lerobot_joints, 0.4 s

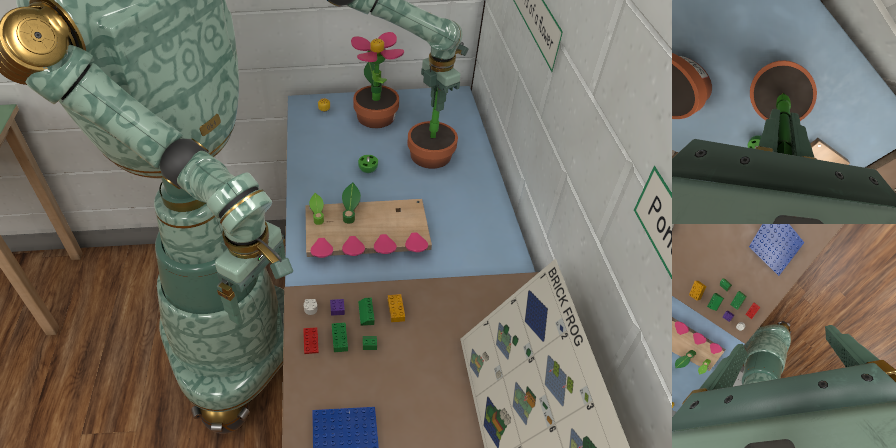R joints 39 -18 25 92 73 164 78, 475 -268 1080, 0 0 -100, 0 -100 0, 110. L joints 38 52 -47 37 95 -76 60, 395 601 903, 1 0 -100, 88 -47 1, 14. Torso joints 516. Base. Camera 949 -703 1896, -40 56 -72, 84 55 -3
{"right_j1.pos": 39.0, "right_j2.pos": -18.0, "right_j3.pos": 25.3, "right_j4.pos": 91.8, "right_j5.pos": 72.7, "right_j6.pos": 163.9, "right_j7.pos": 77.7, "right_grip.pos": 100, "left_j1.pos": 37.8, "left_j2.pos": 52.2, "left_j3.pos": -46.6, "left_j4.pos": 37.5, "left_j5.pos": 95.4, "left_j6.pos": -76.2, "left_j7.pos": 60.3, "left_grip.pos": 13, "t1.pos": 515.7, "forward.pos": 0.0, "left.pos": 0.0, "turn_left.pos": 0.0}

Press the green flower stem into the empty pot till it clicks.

{"right_j1.pos": 39.0, "right_j2.pos": -18.0, "right_j3.pos": 25.1, "right_j4.pos": 91.7, "right_j5.pos": 72.8, "right_j6.pos": 163.9, "right_j7.pos": 77.9, "right_grip.pos": 100, "left_j1.pos": 37.1, "left_j2.pos": 52.2, "left_j3.pos": -47.0, "left_j4.pos": 38.3, "left_j5.pos": 94.0, "left_j6.pos": -74.5, "left_j7.pos": 64.1, "left_grip.pos": 0, "t1.pos": 515.7, "forward.pos": 0.0, "left.pos": -0.1, "turn_left.pos": 0.0}
